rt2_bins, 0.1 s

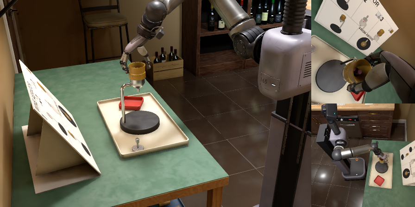R 479 -273 233, -14 6 -99, 89 -42 -15, 64, tips 13 1 105, 18 78 105, 4 77 106, -11 78 102. Base. Camera 978 755 666, -43 -78 -45, -87 49 -3

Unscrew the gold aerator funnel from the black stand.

0 129 128 128 128 128 83 55 128 128 128 128 128 128 128 128 128 128 128 128 128 128 128
